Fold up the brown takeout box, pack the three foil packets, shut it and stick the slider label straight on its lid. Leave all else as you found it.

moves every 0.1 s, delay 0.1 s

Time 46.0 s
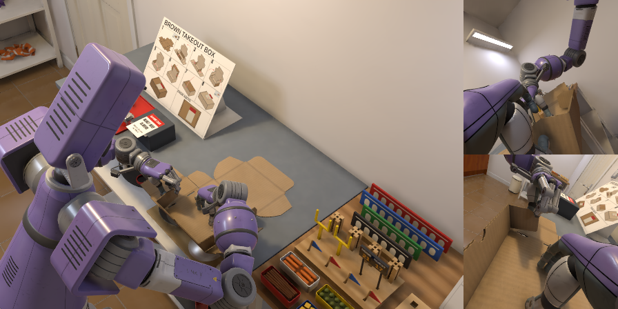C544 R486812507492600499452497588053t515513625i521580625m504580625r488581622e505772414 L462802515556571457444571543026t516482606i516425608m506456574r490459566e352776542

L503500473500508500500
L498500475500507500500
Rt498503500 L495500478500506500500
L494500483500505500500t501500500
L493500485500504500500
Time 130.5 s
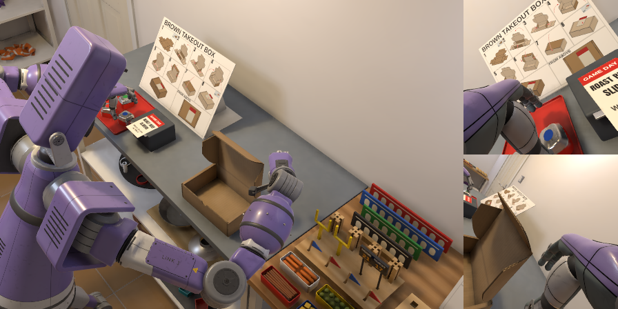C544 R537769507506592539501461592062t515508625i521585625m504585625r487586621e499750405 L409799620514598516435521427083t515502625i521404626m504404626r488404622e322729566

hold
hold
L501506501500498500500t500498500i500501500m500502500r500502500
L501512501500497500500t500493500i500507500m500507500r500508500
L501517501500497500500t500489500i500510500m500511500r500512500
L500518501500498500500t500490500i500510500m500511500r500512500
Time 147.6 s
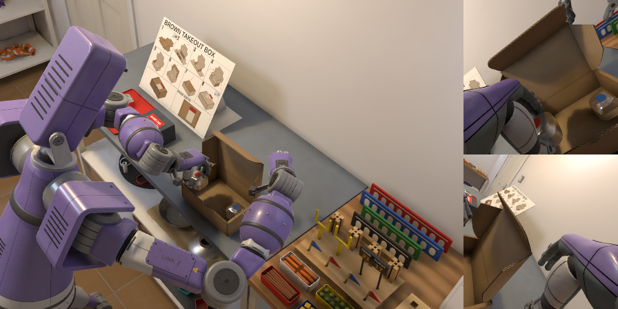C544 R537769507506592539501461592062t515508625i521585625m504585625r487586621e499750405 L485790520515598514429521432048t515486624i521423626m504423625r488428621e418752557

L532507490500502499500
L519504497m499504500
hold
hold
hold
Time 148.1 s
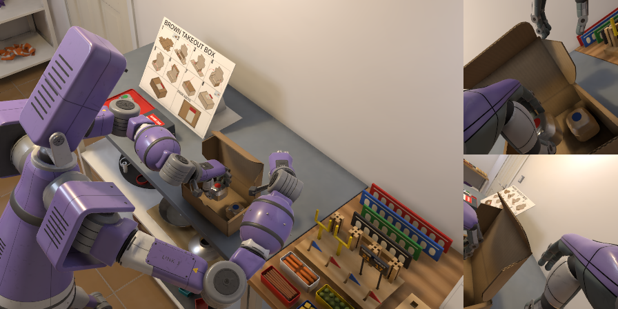C544 R537769507506592539501461592062t515508625i521585625m504585625r487586621e499750405 L496792515516598514427521435048t516486624i521423626m503423626r488428621e423753552

hold
hold
L505509505
L510519510t499491499m501504499
L510528510
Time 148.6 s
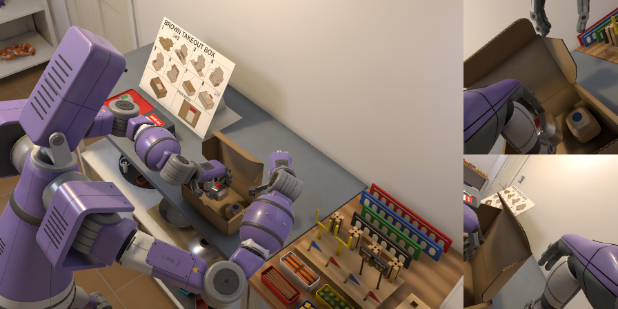C544 R537769507506592539501461592062t515508625i521585625m504585625r487586621e499750405 L498796517516598514427521434048t516486624i521423626m503423626r488428621e422754552

L507529506
L503526503e499509497
L501518501
L500513501
L500510500
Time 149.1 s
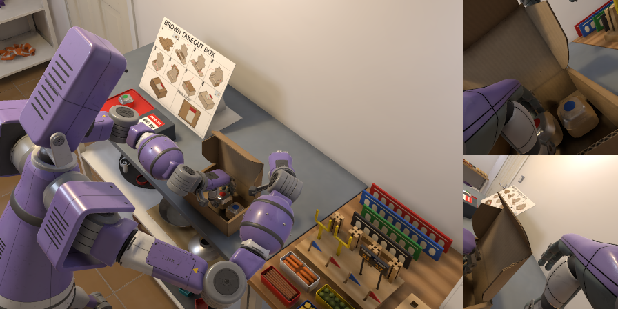C544 R537769507506592539501461592062t515508625i521585625m504585625r487586621e499751405 L500808519516598514427521434048t516486624i521423626m504423626r488428621e421759550

L500506500
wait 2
Lt499493499i500503499m500503499
Lt500498500i500501500m500501500
Lt500501500i500499500m500499500r500499500
Lt500501500i500499500m500499500r500498500
Lt500502500i500498500m500498500r500498500
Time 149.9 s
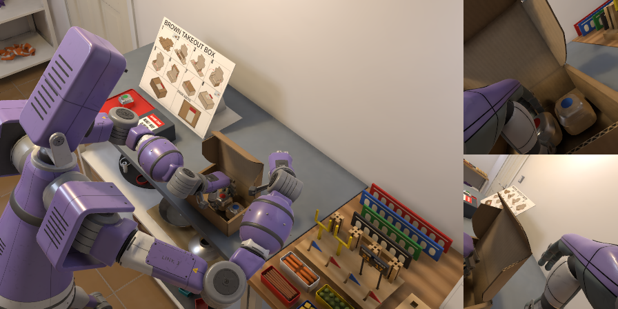C544 R537769507506592539501461592062t515508625i521585625m504585625r487586621e499751405 L500809519516598514428522435050t516487624i521422625m504423625r488427621e421760550

Lt500502500i500498500m500498500r500497500
Lt500505500i500494500m500493500r500493500
Lt500510500i500489500m500488500r500484500
Li500488500m500488500r500484500
Li500492500m500493500r500489500
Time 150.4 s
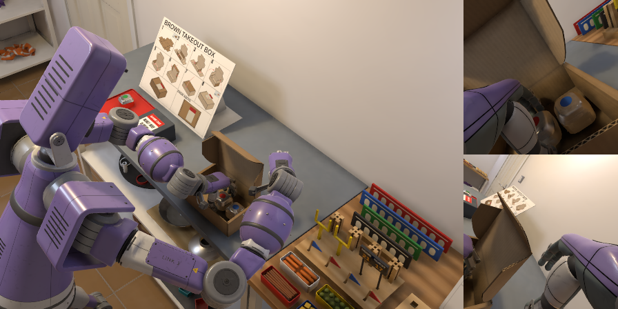C544 R537769507506592539501461592062t515508625i521585625m504585625r487586621e499751405 L500810519516598514427521434063t515493624i521415625m504415625r488418621e421760550

Li500497500
hold
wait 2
L500498500
L500488500
L500475500
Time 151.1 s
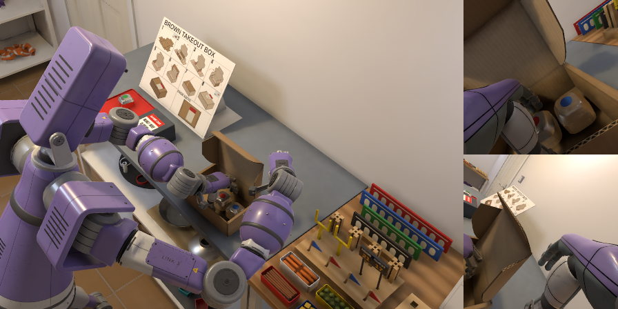C544 R537769507506592539501461592062t515508625i521585625m504585625r487586621e499751405 L499809519516598514427521434076t515499624i521408625m504408625r488408621e421759550

L499464499e505482505
L494459497e505479506
L478467491500499501500e499487507
L462480488500498501500e493497508
L455490503500496500500e483502515
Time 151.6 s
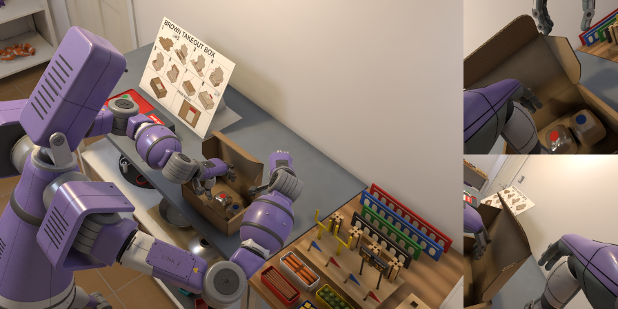C544 R537769507506592539501461592062t515508625i521585625m504585625r487586621e499750405 L495792517516598514428521434076t515499624i521408625m504408625r488408621e422752553

L457494522500494500500e474501523
L458495535500492501500e467499527
L461496538500492501500e464498526
L462497539500493501500e459496526
L464497540500495501500e455493525
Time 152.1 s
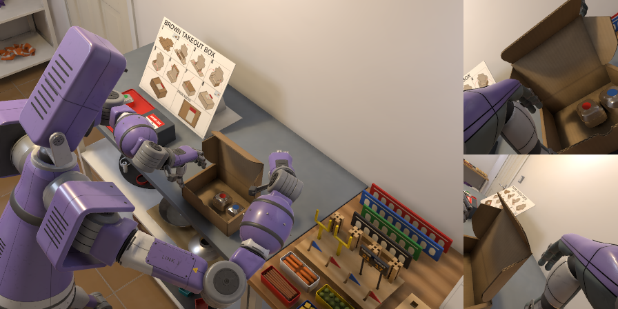C544 R537769507506592539501461592062t515508625i521585625m504585625r487586621e499751405 L471788531514598515436521426076t515499624i521408625m504408625r488408621e403752568

L467497543e447490525
L470497546500501500500e440487523
L472497548500503500500e435484519
L473498547500504500500e434483512
L473498548500505500500e433482505
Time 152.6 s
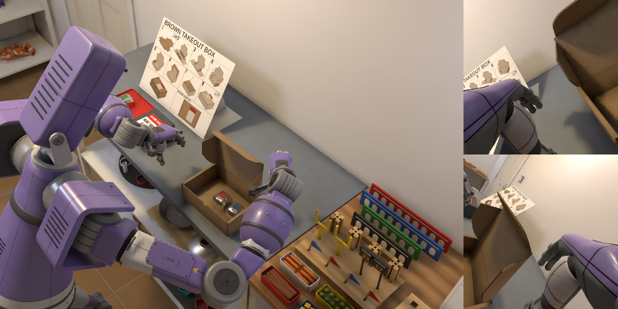C544 R537769507506592539501461592062t515508625i521585625m504585625r487586621e499751405 L455786555514598515436521426076t515499624i521408625m504408625r488408621e371745579

L473498547500505500500e437481499
L473498547500504500500e442481494
L473498548500504500500
L473498547500504500500
L472498548500504500500
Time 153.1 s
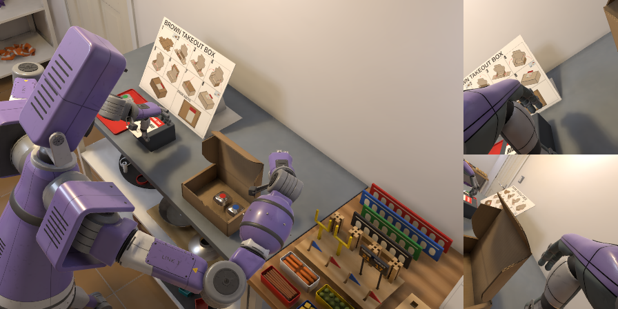C544 R537769507506592539501461592062t515508625i521585625m504585625r487586621e499750405 L441785580515598514430520432076t515499624i521408625m504408625r488408621e341735576

L473497547500505499500
L474498547500505499500
L474498547501504500500
L473498548501504500500
L473498547500505500500
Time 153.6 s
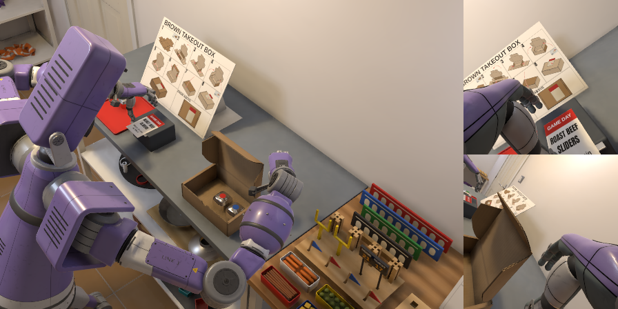C544 R537769507506592539501461592062t515508625i521585625m504585625r487586621e499750405 L427784606516598513424521438076t515499624i521408625m504408625r488408621e327730569

L473498547500505500500
L473498547500504500500
L473498548500504500500
L473498548501505500500
L475502544501505500500
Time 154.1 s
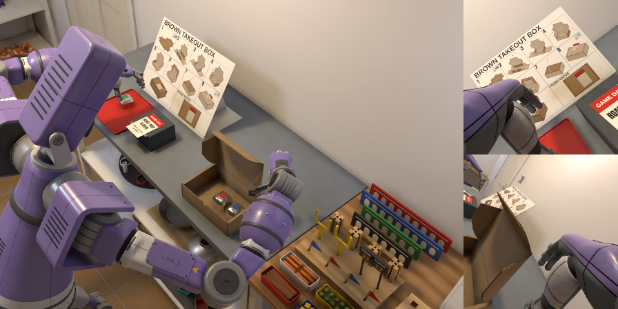C544 R537769507506592539501461592062t515508625i521585625m504585625r487586621e499750405 L413783631517598511420521444076t515499624i521408625m504408625r488408621e326729569

L480517536500504500500
L486532526
L493538513
L497534504e508507503
L499520500
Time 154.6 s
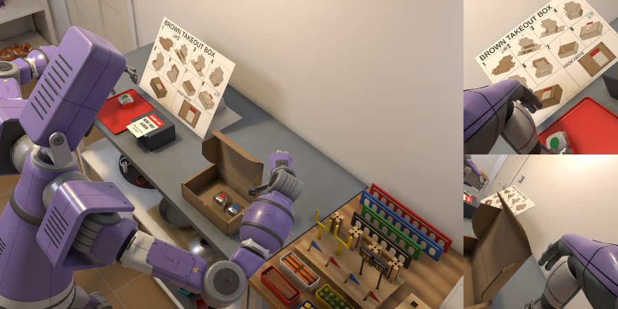C544 R537769507506592539501461592062t515508625i521585625m504585625r487586621e499750405 L405794645518598510417521448076t515499624i521408625m504408625r488408621e332734572

L500506500501500500500
L500502499
hold
L500501500t500496500i500502500m500503500r500503500
L500505500t500490500i500508500m500508500r500509500
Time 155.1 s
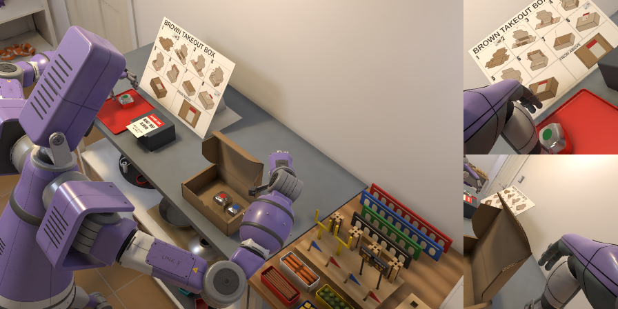C544 R537769507506592539501461592062t515508625i521585625m504585625r487586621e499750405 L405799645518598511417521448076t515499624i521408625m504408625r488408621e334735573

L500512500t500487500i500512500m500512500r500513500
L500517500t499488500i500511500m500512500r500512500
L500518500t499490500i500511500m500511500r500506500
L500517500t500497500i500502500m500501500r500504500
L501515500t501494499i500502499m500500499r500504500
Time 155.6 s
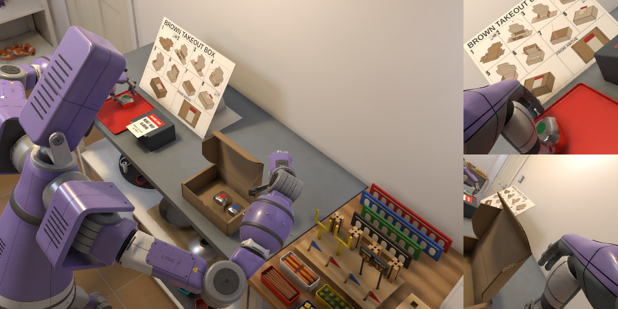C544 R537769507506592539501461592062t515508625i521585625m504585625r487586621e499750405 L405805645518598511417521448048t515484624i521421626m504422625r488422621e335737573

L500511499t501494499
Lt501491499i500505499m500505499r500503500
Lt500491499i499507500m500506500r500501500
hold
Lr500501500
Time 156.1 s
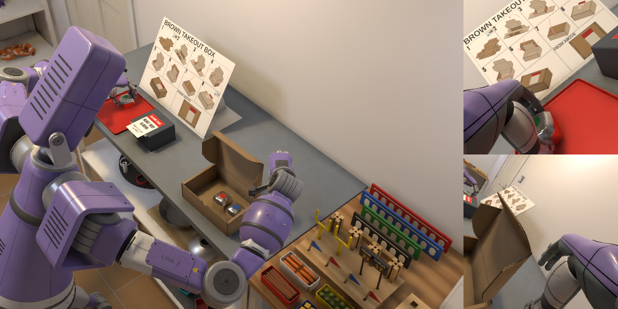C544 R537769507506592539501461592062t515508625i521585625m504585625r487586621e499750405 L405808645518598512417522448047t515483624i521422625m504421625r488425621e336739573

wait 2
L499503500
L499497500
L499487500
L499473500
L500461499
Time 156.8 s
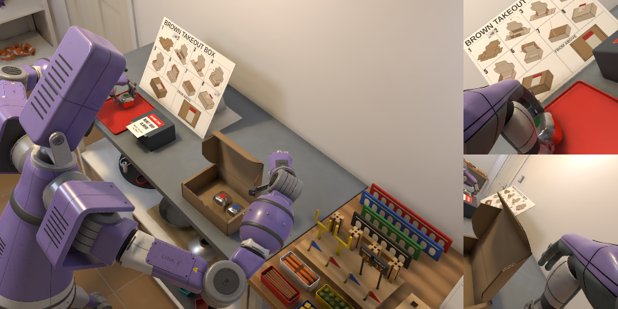C544 R537769508506592539501461592062t515508625i521585625m504585625r487586621e499750405 L405803645518598511417521448047t515484624i521422625m504422626r488425621e334736573

L503453495
L507452489500499500500t500490499i500504499m501504499r500501500
L514462476500498500500
L522478462500497500500
L527491454499496500500
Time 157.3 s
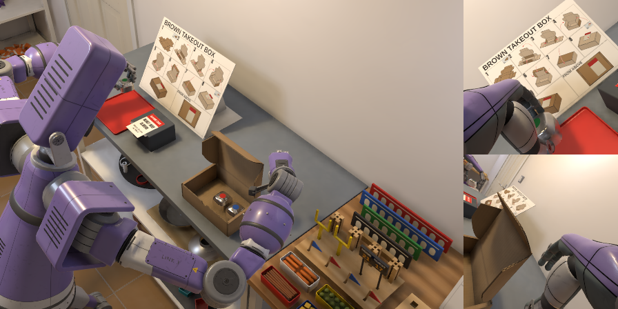C544 R537769507506592539501461592062t515508625i521585625m504585625r487586621e499750405 L411783635517598512418521446047t515483624i521422625m504422626r488426622e327729570

L528498453499495500500
L528502453500495500500
L529502452500495500500
L529502451499495499500
L529501452499495499500
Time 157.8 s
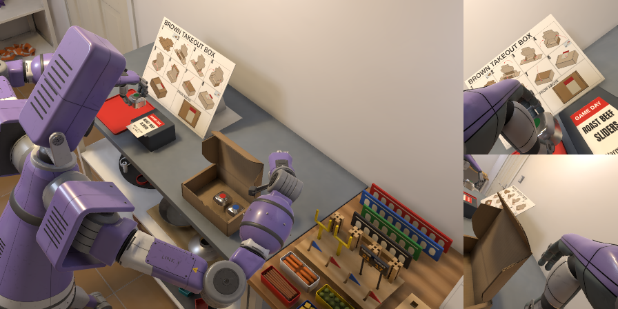C544 R537769507506592539501461592062t515508625i521585625m504585625r487586621e499750405 L424783612516598513423521440047t515483624i521422625m504421626r488426622e326729569

L529501452500496500500e518505511
L528502452500496500500
L528501452500495500500
L528502452499495500500
L529501451499496500500
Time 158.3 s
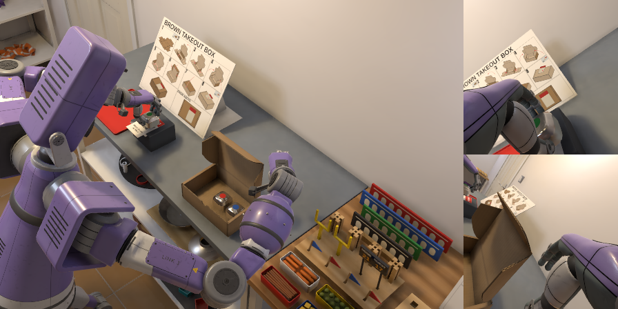C544 R537769507506592539501461592062t515508625i521585625m504585625r487586621e499750405 L439784584515598514429521433047t515483624i521422625m504421626r488426622e340734576

L529502452499496500500
L528502453500495500500e557514510
L528502452500495501500e564514506
L527501453500496501500e566515499
L528502452500496500500e568516493
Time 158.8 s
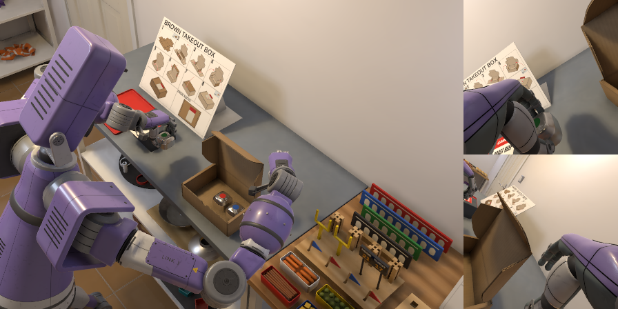C544 R537769507506592539501461592062t515508625i521585625m504585625r487586621e499750405 L454784558514598515435521427047t515483624i521422625m504421626r488426622e371743579

L528502454500496500500e567515486
L529503453500497500500e565514480
L531505455500501501500e557511477
L534508457500506501500e549509476
L536510460500509500500e541507477
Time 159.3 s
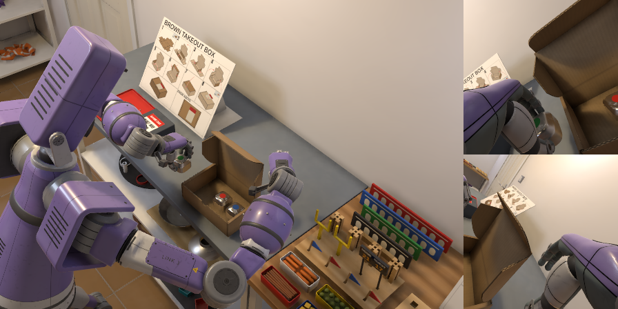C544 R537769507506592539501461592062t515508625i521585625m504585625r487586621e499750405 L470787534513598516436520426047t515483624i521422625m504421626r488426622e403749569

L537511466500511499500e532506479
L533510485500508499500e518503487
L527511502500505500500e507501494
L515507507
hold
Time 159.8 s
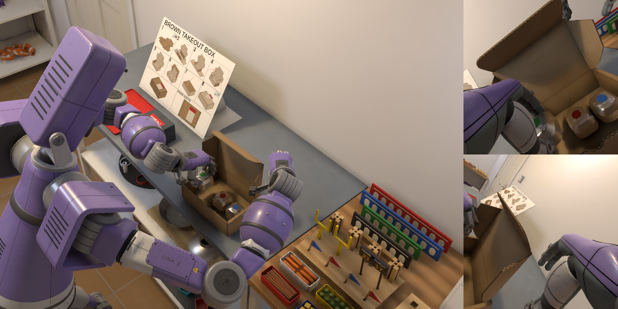C544 R537769507506592539501461592062t515508625i521585625m504585625r487586621e499750405 L485792526515598514427521434047t515483624i521422625m504421626r488426622e412751562

L500500501
hold
L501501501
L505509505
L508519509
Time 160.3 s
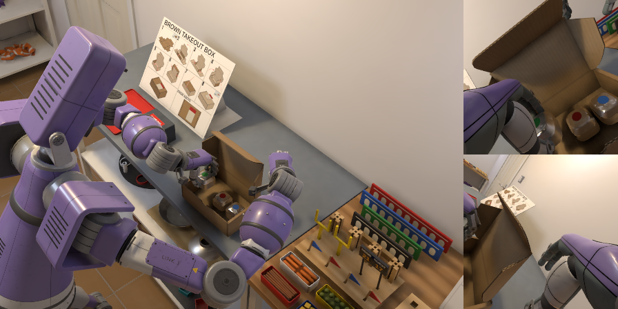C544 R537769507506592539501461592062t515508625i521585625m504585625r487586621e499750405 L486793527515598514427521435047t515483624i521422625m504421626r488426622e412751562

L508527510
L506530507t499491499i501504500m500504499r500501500e497511497
L504525503e499509497
L502518501e499508497
L500513501e499507498
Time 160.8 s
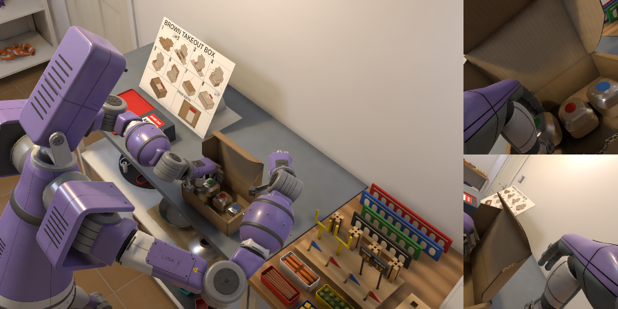C544 R537769507506592539501461592062t515508625i521585625m504585625r487586621e499750405 L489806530515598514427521435047t514483624i522422625m504421625r488426622e411756561

L500510500e499505499
L499507500e499503499
hold
hold
hold
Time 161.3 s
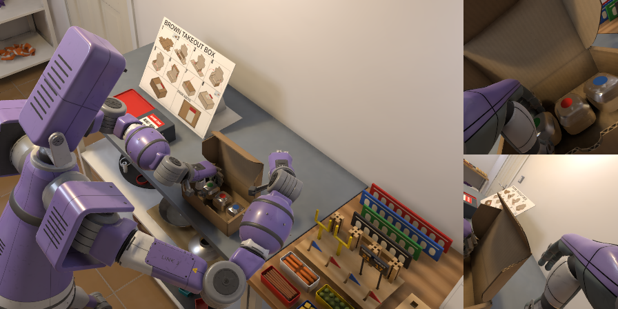C544 R537769507506592539501461592062t515508625i521585625m504585625r487586621e499750405 L489808530516598514427522435047t514483624i522422625m504421625r488426622e410758561

Lt500493499i500503500m500503499
Lt500498500i500501500m500501500
Lt500501500i500499500m500499500r500499500
Lt500501500i500499500
Lt500502500i500498500m500498500r500498500
Lt500502500i500498500m500498500r500497500
Lt500506500i500495500m500495500r500492500
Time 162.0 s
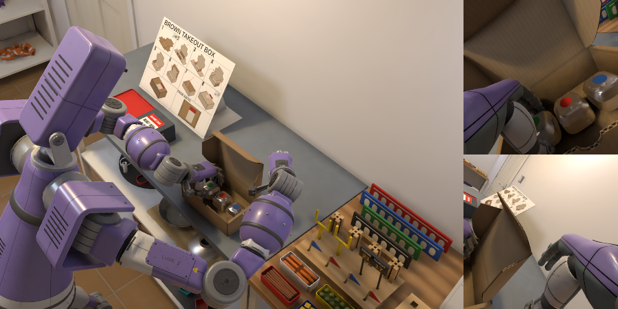C544 R537769507506592539501461592062t515508625i521585625m504585625r487586621e499750405 L489809530516598514427521435052t514486624i522420625m504419625r487424622e410758561

L500501500t501506500i499494500m500494500r500490500
Li499496500r500491500
Li499499500m500499500r500496500
Lm500501500
Lm500502500r500501500
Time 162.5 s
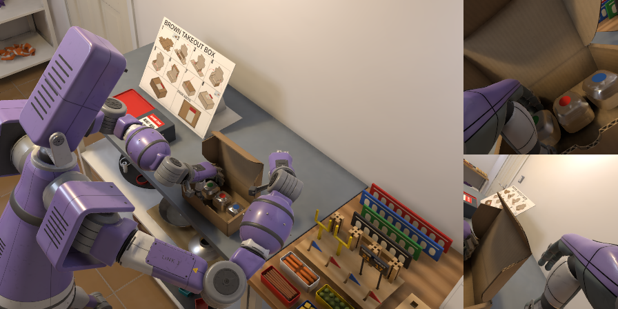C544 R537769507506592539501461592062t515508625i521585625m504585625r487586621e499750405 L489810530515598514427521435064t515492624i521414625m504413625r487413622e410758561

L500497500
L500487500
L500475500
L498464499e503483506
L492458496500499500500e503480507
L475466490500498500500e497486507
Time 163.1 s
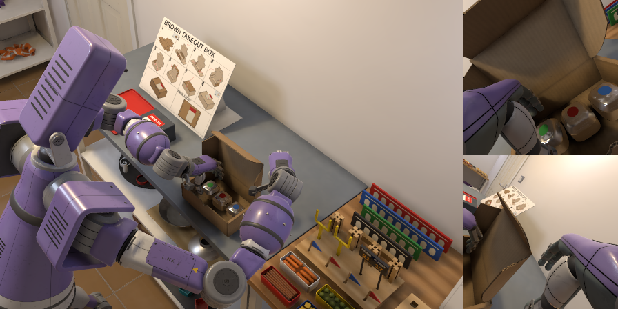C544 R537769507506592539501461592062t515508625i521585625m504585625r487586621e499750405 L489800530515598514427521434063t515492624i521414625m504414625r487414622e411754562

L459479489500497500500e490495508
L454488505500493500500e480500513
L457492523500490501500e471499518
L465493530501496500500e462493521
L475494526502506500500e458489521
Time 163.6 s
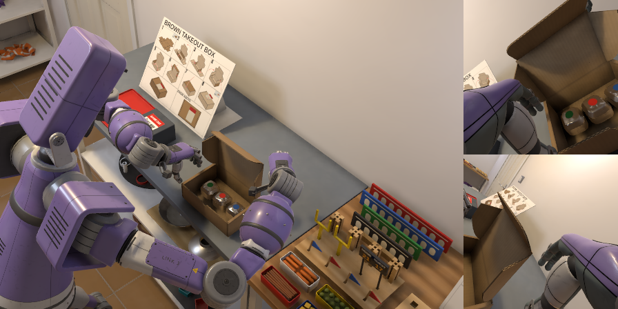C544 R537769507506592539501461592062t515508625i521585625m504585625r487586621e499751405 L470788532515598515434521428063t515492624i521414625m504414625r487414622e403750568

L485496519503513499500e459488519
L492497513503518499500
L496497509503519499500
L497497509503519499500
L497498509503519498500
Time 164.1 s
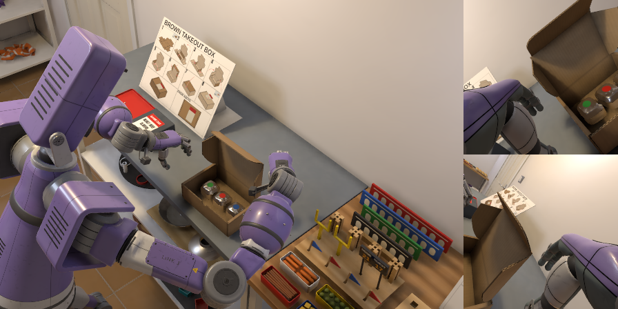C544 R537769507506592539501461592062t515508625i521585625m504585625r487586621e499750405 L463785542521596516418526449063t515492624i521414625m504414625r487414622e379743578

L497497509502520498500
L497497509502520498500
L497497509503519498500
L497498509503519499500
L498497509502519499500e475485500
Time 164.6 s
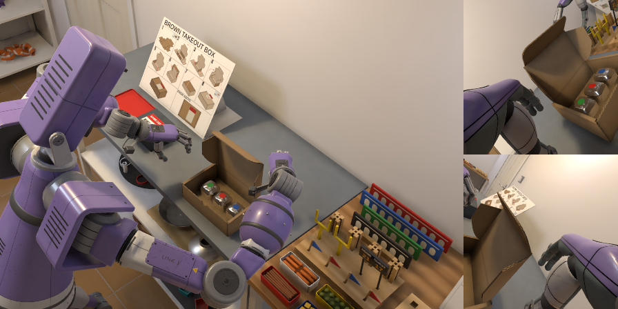C544 R537769507506592539501461592062t515508625i521585625m504585625r487586621e499750405 L462784546528595513407530479063t515492624i521414625m504414625r487414622e364739580

L502495510502519498500
L509492512502519498500
L524486515500513497500
L540480517498506497500
L547478516498502497500e537485503
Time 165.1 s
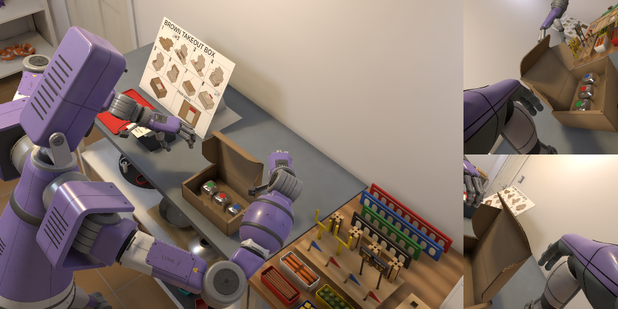C544 R537769507506592539501461592062t515508625i521585625m504585625r487586621e499751405 L466780552535594506406534510063t515492624i521414625m504414625r487414622e358732580

L547479515498501497500
L541481513498500497500
L531486510498500498500
L517491506
hold
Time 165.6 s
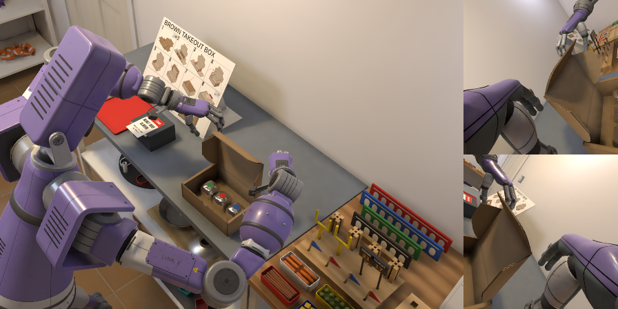C544 R537769507506592539501461592062t515508625i521585625m504585625r487586621e499750405 L490769559539592501408538511063t515492624i521414625m504414625r487414622e377725580

L500500501
hold
R498500501 L501501499
R490502506500499500500 L505503489
R480504512500498500500 L510504478
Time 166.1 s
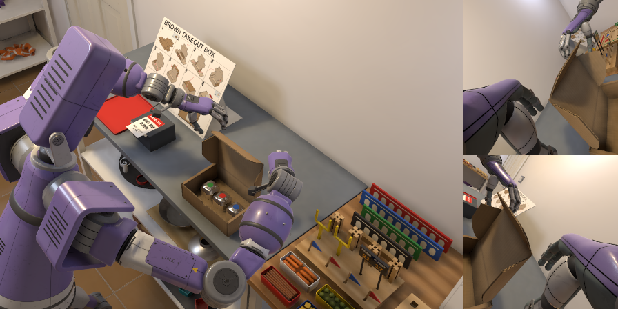C544 R536770508506592539501461592062t515508625i521585625m504585625r487586621e499751405 L491770558539592501408539511063t515492624i521414625m504414625r487414622e378726580

R473505515500497500500 L513505471500501500500
R471505514500497500500 L512505470
R473505511 L508505472500501500500
R476504506500498500500 L503504476500502500500e511504498
R479505498501496499500 L497505479501504499500e502503500
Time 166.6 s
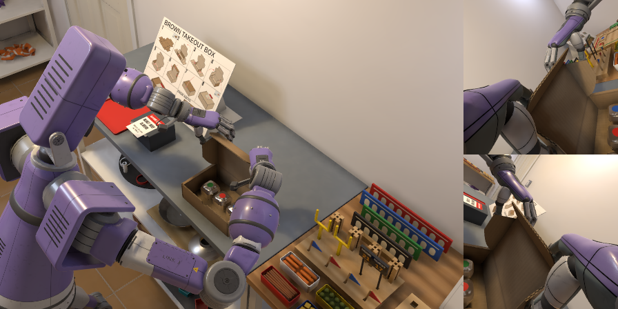C544 R523772515505592539497461592063t514507624i521585625m504585625r487586621e499752406 L495772544539592501409538512064t514493624i521414625m504414625r487414622e386730579

R480509492501494498500 L491509481502506498500t501498500
R482512488502494497500t502502500 L487512483503506497500
R484515487503495497500 L486515485503505497500
R486516488503496496500 L487516487503504497500
R488517490503496496500 L488517489504504498500t502498500
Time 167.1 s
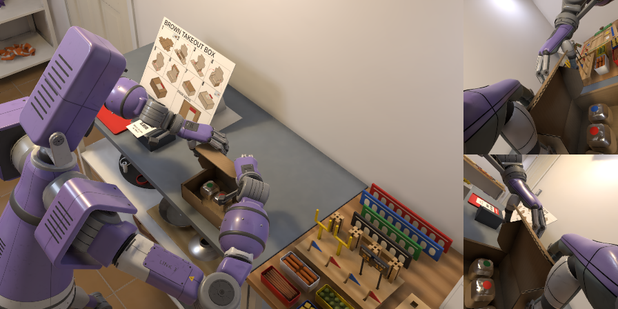C544 R512778509506590543486458590063t514508624i521586625m504585625r487586621e495754397 L489778535543590501412542523064t514493624i521414625m504414625r487414622e383737579

R491516492502497497500 L491517491503503498500
R493515493502497498500t502501500i501499500 L493516493502502498500t502498501
R494515494502498498500 L494515494502502498500i501502500
R494514494502498498500 L493512496502502498500
R496509497t501502500 L492497502
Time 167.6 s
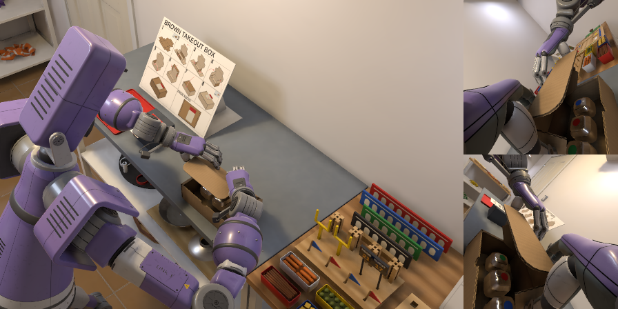C544 R508786506509588547480456587063t516508624i521586625m504585625r487586621e491756392 L485786531547588503415544529063t515492625i521414625m504414625r487414622e380744578

L491480509t501500500i500502500r500502500
Ri500498501 L492471510499497504500t500496499i499503500m500501500r500506500e494469506
L493473507498493508500t499500499i499500500m500500501r500499500
Rt500501500i500497501 L497480500497489511500i500499500r500498500
L500489495496487513500
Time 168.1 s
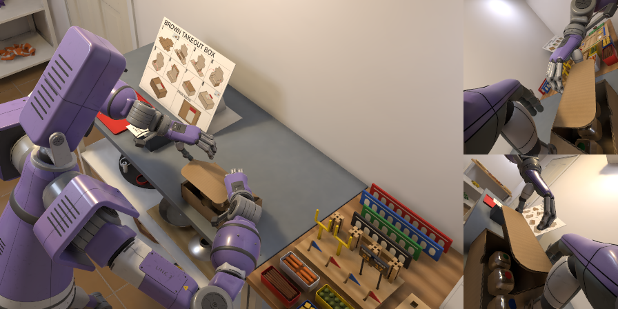C544 R508787506509588547479455587063t516508624i521587626m504585625r487586621e491756392 L481775535541591505411539523060t516490624i521416625m504415625r487416622e377735580

L501492493496487514500
L502492494496487514500m500500499
R500501500i501497499 L502492494496487514500
Ri501496499 L502492494496487513500
L501493494496487513500
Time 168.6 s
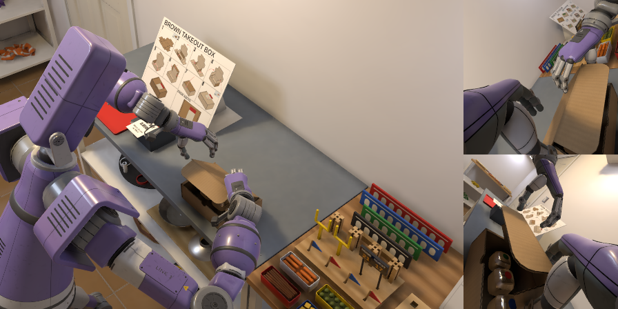C544 R508787506509588547479455587063t515508624i521586625m504585625r487586621e491756392 L481771531513599504401513495062t515491624i521415625m504415625r487414622e392725577

L501493495496487513500e524483490
Rt500501500 L501492494495487514500
L503494493496487513500
L510503485497490511500
L516512477497493509500
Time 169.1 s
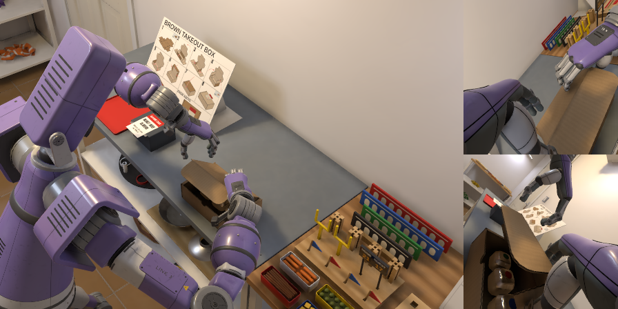C544 R508787506509588547479456587063t515508624i521586625m504585625r487586621e491756392 L481768528491600497404490474062t515491624i521415625m504414625r487414622e402719572

L518517474498496506500
Rt499501500i500496501 L517517477499499503500
L511511485500500501500
Ri500495501 Le505498496
hold
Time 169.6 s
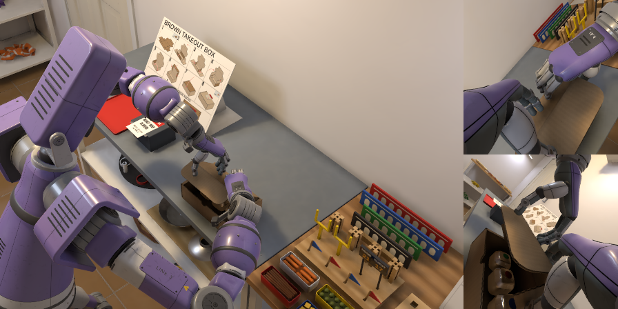C544 R508787506509588547479455587063t515508624i521586626m504585625r487586621e491756392 L488775517482598494407482470062t515491624i521415625m504414625r487414622e417721563

Ri500495500
Rt500502501
L500502500500500499500
R502500499 L499503500501500498500
R511493498t501501500i500498500r500498500 L499504499501500497500
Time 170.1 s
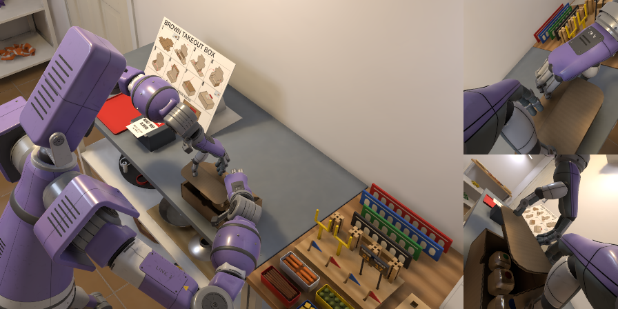C544 R508787506509588547479455587063t514508625i521585626m504585625r487586621e491756392 L488775517484598494406483469062t515491624i521415625m504414625r487414622e417721563

R521486499499499500500t501508500i500496500m500497500r500494500 L499504499501500496500
R523487509496495500500t501516498i500492499m500495499r501500500e511499522 L498505499501500496500
R520493521494490501500t500498499i500502499m500501500r500502500e515504540 L498507499502500496500
R513501530492486501500i500505500 L499507500502499495500
R508506533491484501500 L500506501502499495500t500501500
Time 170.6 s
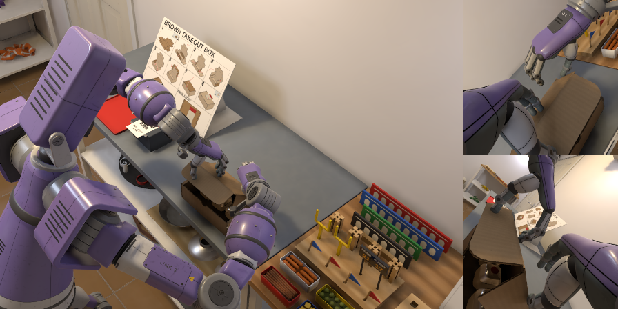C544 R518783512502591541469462587057t515512624i521583625m504584625r487586621e497757406 L487778516492600498405492469063t515492624i521415625m504414625r487414622e415722565

R505508534490483501500t500496500 L500505501502500494500t500500501
R505508534490484501500 L500505501502501494500
R505509533490485501500 L499505501501500495500
R505511532491485501500 L499504500501500496500
R503520526492487501500 L500504501501500496500t500499500
